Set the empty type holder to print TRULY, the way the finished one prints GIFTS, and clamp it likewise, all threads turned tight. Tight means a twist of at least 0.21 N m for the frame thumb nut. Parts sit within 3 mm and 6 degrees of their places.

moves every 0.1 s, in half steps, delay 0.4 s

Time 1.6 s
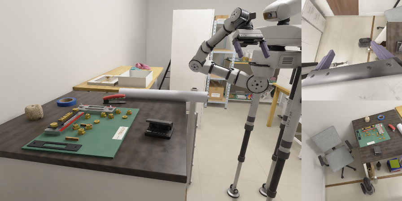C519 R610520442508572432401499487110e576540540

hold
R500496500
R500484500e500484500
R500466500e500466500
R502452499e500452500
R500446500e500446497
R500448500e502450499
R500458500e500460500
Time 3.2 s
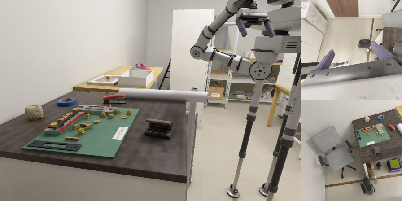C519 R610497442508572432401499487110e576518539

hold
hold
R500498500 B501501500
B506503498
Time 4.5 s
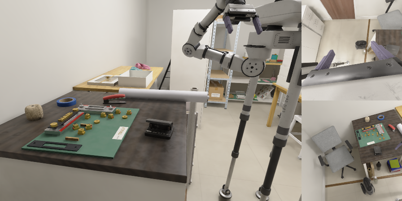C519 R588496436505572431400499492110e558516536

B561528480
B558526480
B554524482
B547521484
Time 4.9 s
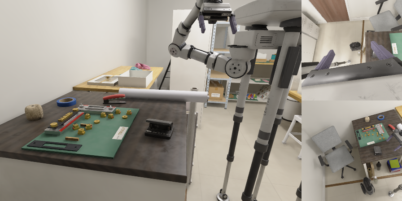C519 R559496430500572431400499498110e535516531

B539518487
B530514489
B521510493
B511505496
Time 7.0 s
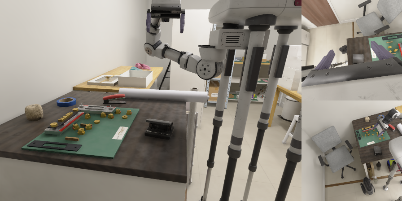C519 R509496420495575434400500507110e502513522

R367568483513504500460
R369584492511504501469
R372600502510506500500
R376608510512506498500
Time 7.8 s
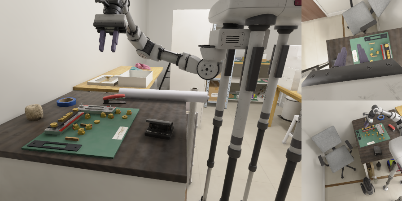C519 R457519411494585448401500513032e493520508

R444614526507504499500e497558500
R461614525506502501500
R475614520
R486610511501502502500
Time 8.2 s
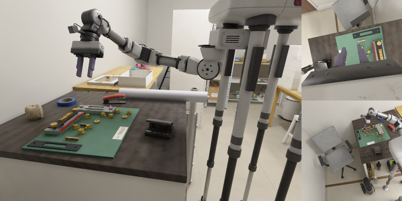C519 R435543415494589455401501515032e490530505

R495606504
R498596501
R501580502
R501562502
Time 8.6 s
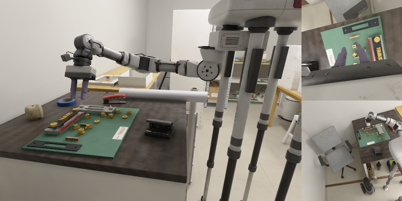C519 R428567420493590458401500516032e491543507

R500540500
R500524500
R500512500
hold
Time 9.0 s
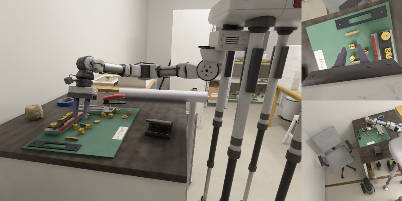C519 R427586420493590458401500517032e493552509

hold
hold
R502504496
R501510492502500499500
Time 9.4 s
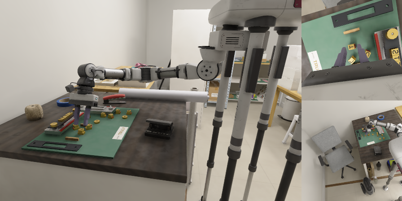C519 R427591420493590458401500517032e493553509

R502518493
R500522497
R500522500
R498516501500500500468
hold
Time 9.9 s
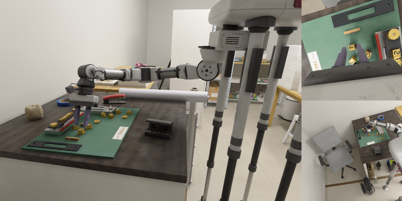C519 R427592419493591458401500517032e493554508

R500502500
hold
hold
hold
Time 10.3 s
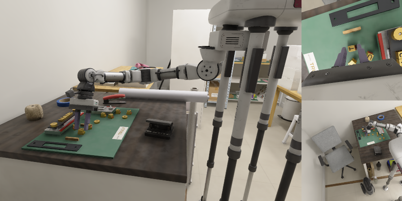C519 R428596419493591459401500517032e493555508

R500498500
R500490500
R500480500
R499466508500506500500
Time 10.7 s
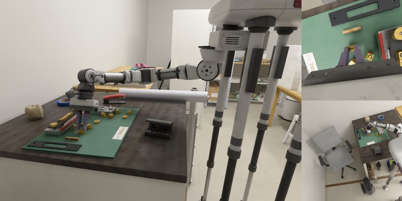C519 R428596419493591459401500517017e493556508

R497454521500514500500
R493452542498528501500
R490460560498542501500
R487474581500556500500
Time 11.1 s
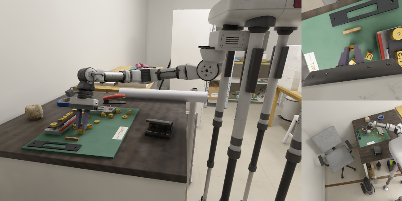C519 R428594419493591459401500517017e493555508

R484486596500566500500
R483496605500572500500
R481498606500574500500e536498550
R481500606500576500500e532498541
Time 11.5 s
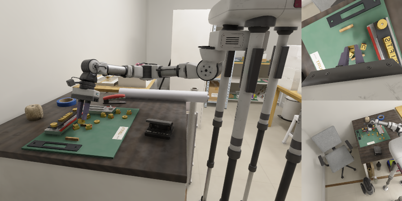C519 R426584429483591461408500540017e497549518

R481500606500576500500e531494537
R484498606500574500500e524490529
R483498602500572500500e522494523
R486500590500562500500
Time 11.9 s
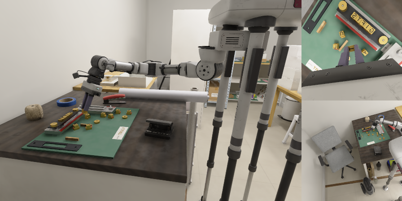C519 R422583451466591475441500581017e505549529

R487500573500552500500
R491500549501536502500
R496500529501522502500
R499500514
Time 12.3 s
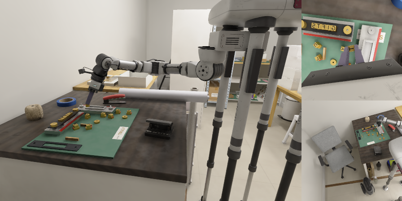C519 R418583473458591496491500600017e509547534

hold
hold
hold
R500502497
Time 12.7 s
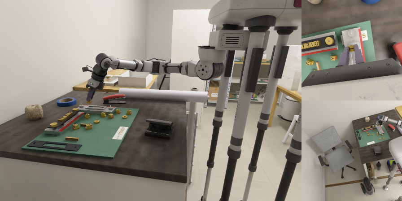C519 R417583482458590506514500599017e510547535

R500506497500502497500
R500510497
R502510499
R502510499
R500510500
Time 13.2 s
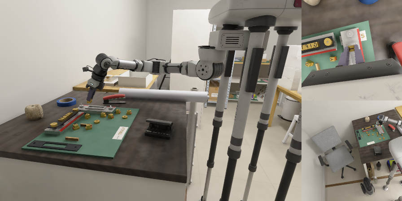C519 R417584482459591506514500599017e510547535

R500512500
R500510500
R500510500
R500510500
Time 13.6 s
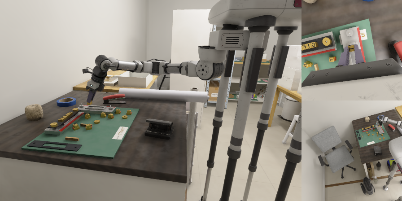C519 R417586482459591507515499599017e510548534

R500512500
R500510500
R498508501
R496508501
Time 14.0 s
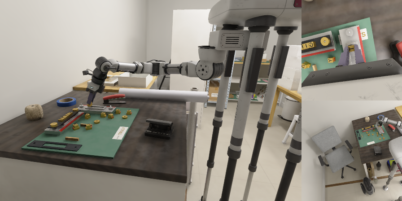C519 R417589482459591507515499599017e510549534

R496506501
R497506500
hold
hold
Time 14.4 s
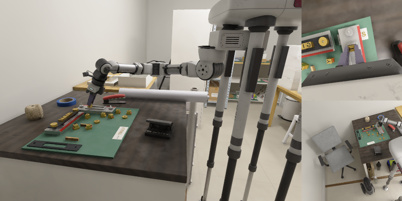C519 R416591482459591507515499599017e510550534

R499504498500500500512
hold
hold
hold
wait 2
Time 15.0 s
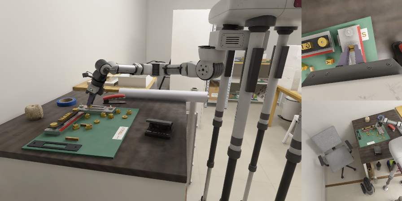C519 R416591482459591507515499599017e510550534

R500498500
R500492500
R500482500
R500476500
R502476499500500500503
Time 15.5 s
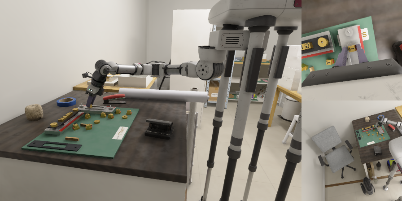C519 R416592482459591507515499599029e510550534

R507484496500494500500
R517492489500484500500
R532498479500466497500
R547500469499452496500
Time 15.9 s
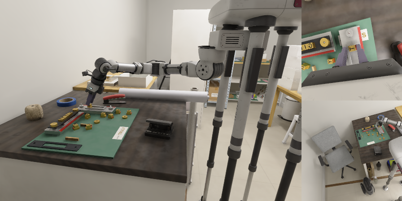C519 R416588482459591507515499599029e509548534

R559500459501440494500
R567500452501432494500
R570502450502428493500
R570502450502428493500e517516512
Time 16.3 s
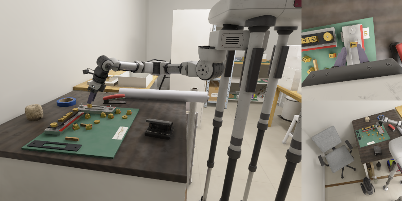C519 R421586479460591500497499600032e513548537

R569504451503430495500
R565508454503434495500
R555514463503444495500
R541520474502458496500
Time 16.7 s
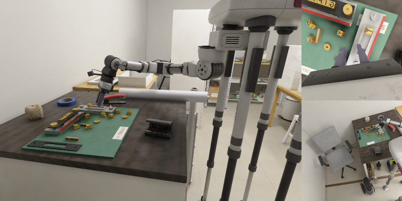C519 R435586469468593482450499587032e518550541

R523522484500474497500
R509518492
R503510497500498500500
hold
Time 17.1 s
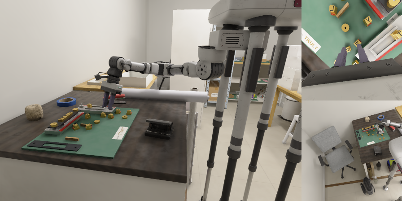C519 R448588460481594473418500557032e518552541

R500500500500500500500
hold
hold
R500504500
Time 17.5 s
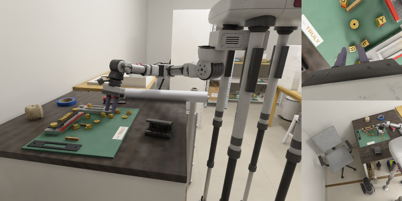C519 R450591458483594471413500550032e519554541

R500510500
R500518500
R500520500
R498518501
R500514500500500500468
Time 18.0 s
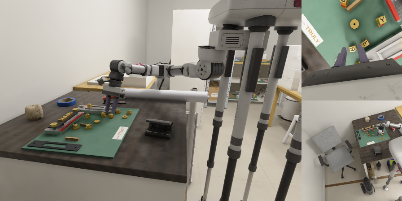C519 R450592458483594471413500550032e519554541

R500508500
hold
hold
hold
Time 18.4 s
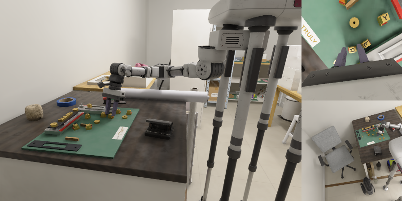C519 R450596458483594471413500550032e519556541

hold
R500498500
R500490500
R500480500
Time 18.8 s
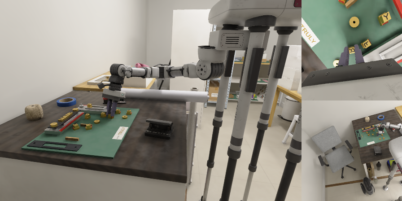C519 R450596458483594471413500550017e519556541

R497466503500492500500
R492454506500484500500
R483450514500470500500
R477458519500454500500
R469472525500436500500e472490479
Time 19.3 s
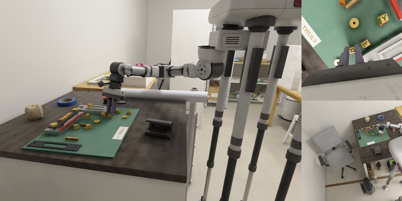C519 R450592459484594471412500548017e519554541

R461486532500422500500
R458496534499414498500
R457498536500412500500
R457500536501410502500
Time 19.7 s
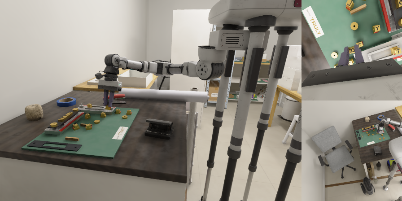C519 R445584463494594467402500518017e515549539

R457500536503410500500e443460438
R457502536502410499500e445436434
R455500537502412499500
R458496537501418502500e454444426
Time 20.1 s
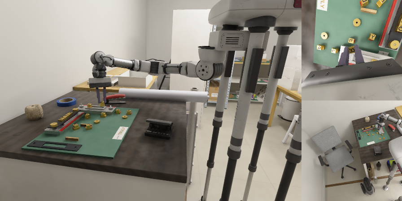C519 R436583470515594469410500456017e505546530

R463498531500428500500e464460428
R471498524501442502500
R480502517501458502500
R488502510501476502500
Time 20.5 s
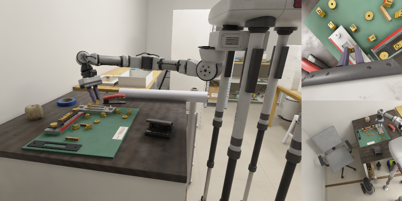C519 R427583477532594484453501412017e494535514

R497502505502490499500
R500504500
R500504500500498500500
hold
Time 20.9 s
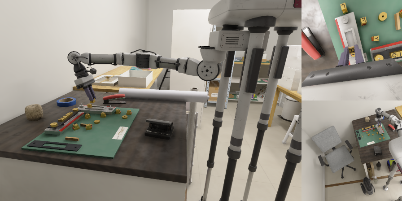C519 R422583481534594494483500401017e490531505

hold
R500500500
R500504500498500501500
R502508499497500503500
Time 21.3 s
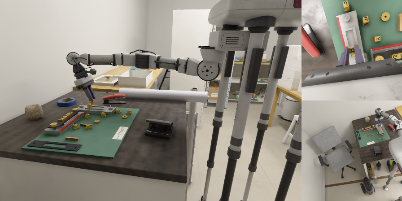C519 R422584481535594496486501401017e490532505

R503510500
R502510499
R500510500
R500510500
R500510500
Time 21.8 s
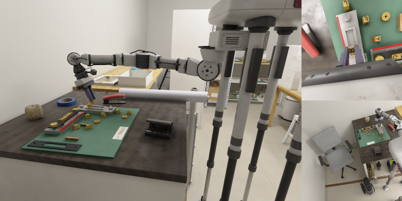C519 R423585481534594494486499401017e491533506

R500508500
R500508500
R500510500
R498510501
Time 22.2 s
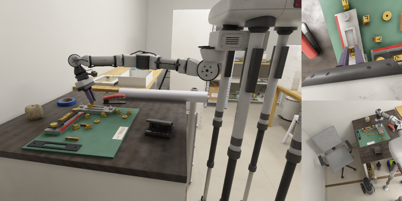C519 R423587481534594494486499401017e491534507

R498510501
R497508500
R494506499
R494504499
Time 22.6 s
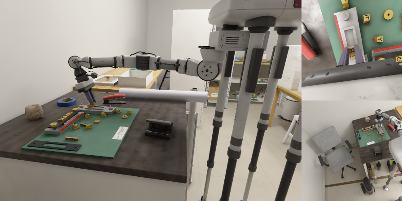C519 R423589481534594494485499401017e490535506

R497506500
hold
hold
hold
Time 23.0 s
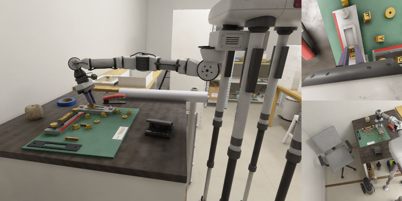C519 R422591481534594494485499401017e490535505

R500500500500500500500
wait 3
R500500500500500500512
hold
hold
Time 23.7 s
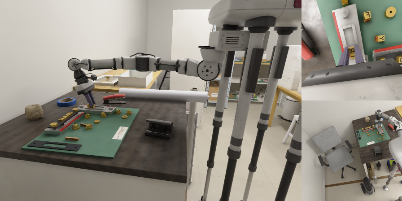C519 R422592481534594494486499401017e490536505

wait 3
R500498500
R498490501
R498480501501500502500
R500472500
R499472496500502500503
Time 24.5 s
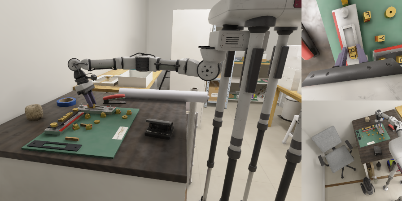C519 R422592481534594494486499401029e490536505

R499480486500506500500
R496492467500512500500
R495498444500520500500
R493500420500526500500
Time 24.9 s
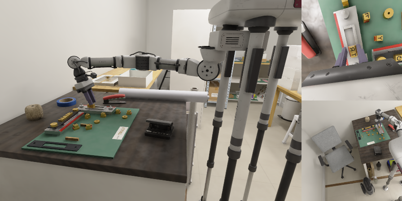C519 R422587481533594495485499401029e490533505

R492500403500532500500
R491502395498536501500
R490500394498536501500
R490502394500536500500
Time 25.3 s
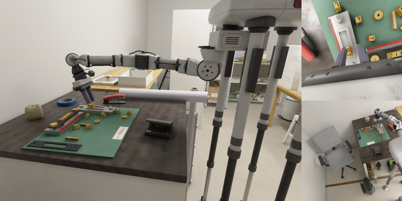C519 R421585472533594491475500403032e488533501

R490506394500536500500
R491514404500532500500
R493520423498526501500
R495524447498520501500
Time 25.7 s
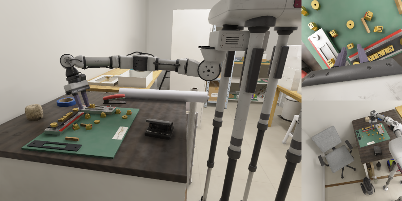C519 R419585451529594483451500413032e486534491

R497522471
R498516488500504500500
hold
hold
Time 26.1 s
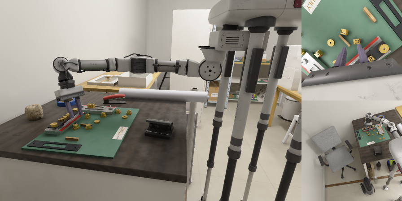C519 R418589432525594478433500425032e484536484

R500500500
hold
R500502500
R500506500
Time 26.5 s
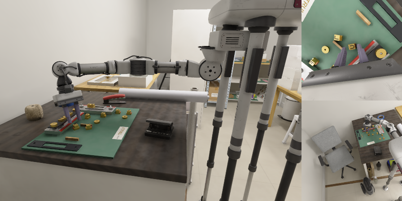C519 R417591430525594477431500428032e484537483

R500512500
R500518500
R500520500
R500518500
R500512500501500502468
